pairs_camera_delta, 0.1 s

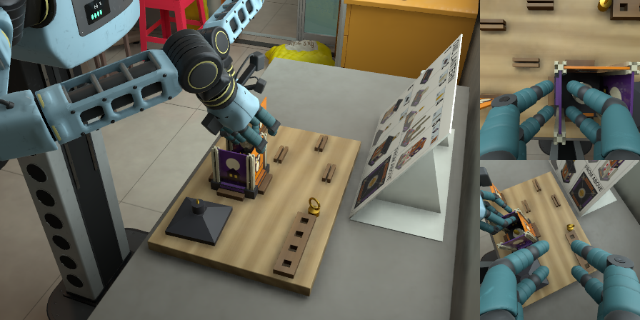R 27 -46 884, 42 41 81, 69 44 -58, 25, tips 19 -20 131, 19 21 131, -19 23 131, -19 -23 131. L 12 -57 1148, 34 80 50, -36 60 -71, 15, tips 19 16 131, 19 -15 131, -19 -15 131, -19 15 131. Base. Camera 798, -3 -78 -62

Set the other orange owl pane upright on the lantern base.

R: position x=+0 y=+0 z=+0 thumb thumb_x=+0 thumb_y=+0 thumb_z=+0 index index_x=+0 index_y=+0 index_z=+0 middle middle_x=+0 middle_y=+0 middle_z=+0 ring ring_x=+0 ring_y=+0 ring_z=+0 | L: position x=+0 y=-4 z=-3 grip=+1 thumb thumb_x=+0 thumb_y=+0 thumb_z=+0 index index_x=+0 index_y=-1 index_z=+0 middle middle_x=+0 middle_y=+0 middle_z=-1 ring ring_x=+0 ring_y=+1 ring_z=+0 | base forward=+0 left=+0 turn_left=+0.0
